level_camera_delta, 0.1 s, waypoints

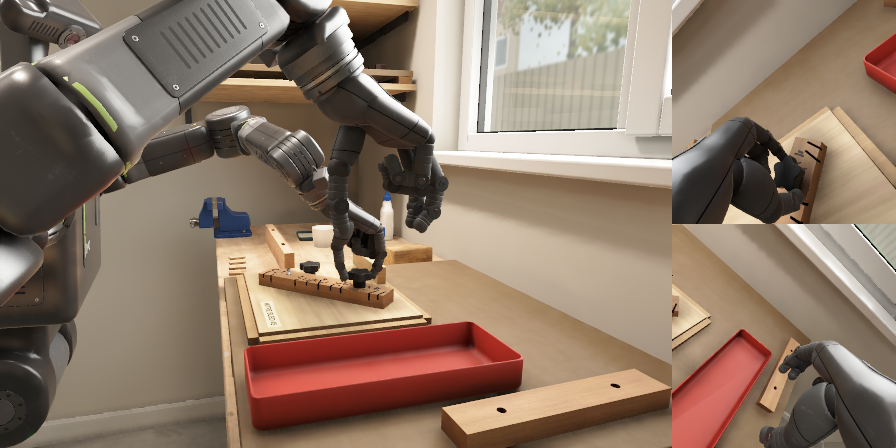R 45 77 441, 0 100 0, 94 0 35, 66, tips 15 6 124, 24 88 126, 6 87 125, -10 40 66, -21 39 60. L 40 224 749, 0 100 0, -96 0 -27, 22, tips 15 -20 124, 15 -71 125, 7 -44 65, -10 -41 57, -21 -41 52. Base. Camera 332, 0 18 98, 100 0 0

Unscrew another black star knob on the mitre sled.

R501500500500500500501t500500500i500499500m500500500r500500499l500500499 L500500500500468500484t502489498i501511498m500499498r499499498l500499499 B500500500
